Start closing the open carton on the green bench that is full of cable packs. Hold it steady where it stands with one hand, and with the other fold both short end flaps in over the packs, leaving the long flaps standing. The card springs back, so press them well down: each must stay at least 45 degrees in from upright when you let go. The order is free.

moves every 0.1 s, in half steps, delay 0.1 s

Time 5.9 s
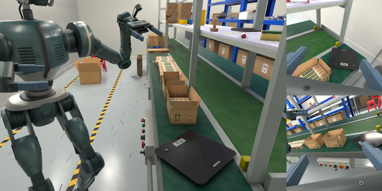C522 R424543395586514548546518413110e327588382 L509521482564536432425511435110e467565560

hold
Re483486488
Re457464470
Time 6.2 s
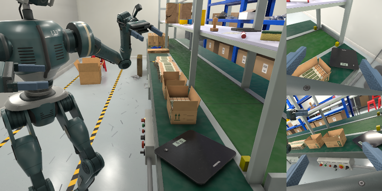C522 R425543395587514548546518413110e327588382 L509521482564536432425511435110e467565560

Re443446458
Re444438459
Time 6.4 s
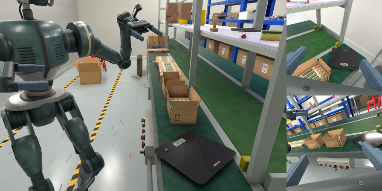C522 R425543395586514548546518413110e323585379 L509521482564536432425511435110e467565560

Re448436464
Re454434467
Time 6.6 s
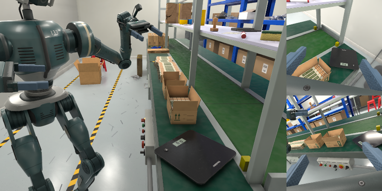C522 R425543395586514548546518413110e317578375 L509521482564536432425511435110e467565560

Re461432468
Re468434473
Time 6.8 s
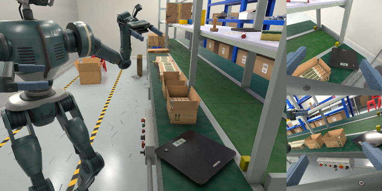C522 R425543395586514548546518413110e312571371 L509521482564536432425511435110e467565560

R500498497e474436475
Re478440480
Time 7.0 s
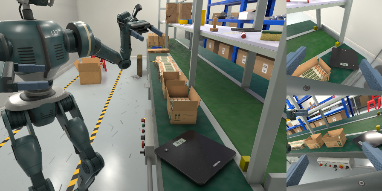C522 R425543395586514549546518413110e308564368 L509521482564536432425511435110e467565560

Re483444483
Re486448486
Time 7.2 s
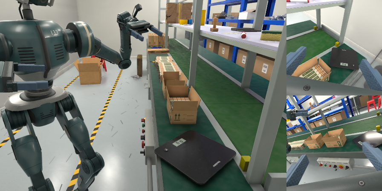C522 R425543395586514549546518413110e306557366 L509521482564536432425511435110e467565560

Re489452488
Re493456490
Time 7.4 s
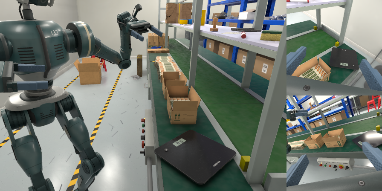C522 R425543395586514549546518413110e304552364 L509521482564536432425511435110e467565560

Re492460491
Re496464493
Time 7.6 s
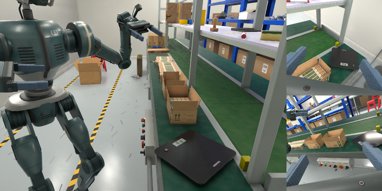C522 R425543395586514549546518413110e303547363 L509521482564536432425511435110e467565560

Re494468494
Re496474496
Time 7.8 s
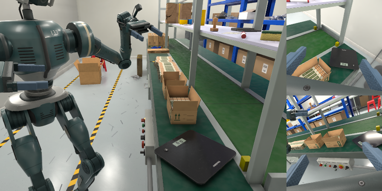C522 R424543395586514549546518413110e303543362 L509521482564536432425511435110e467565560

Re499474496
Re499474496
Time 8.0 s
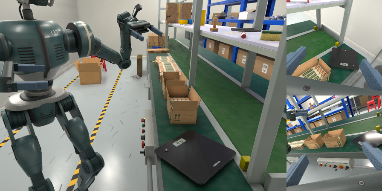C522 R424543395586514549546518413110e303540362 L509521482564536432425511435110e467565560

hold
R507500504501502501486e506484494 L503500500501498501500
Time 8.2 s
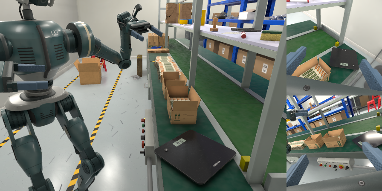C522 R425543395586514549546518413110e302537361 L509521482564536432425511435110e467565560

R524498516508502503500e527490485 L511500503501494504500
R548494529515502505500e554496473 L522500509503488509500
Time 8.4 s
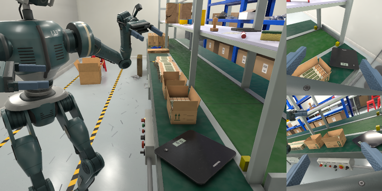C522 R426543395587514548545520413100e303536361 L510521482565537433425511434110e467564560

R571494542522502509500 L534498512503482514500
R587490552528504512500 L539498512504478516500
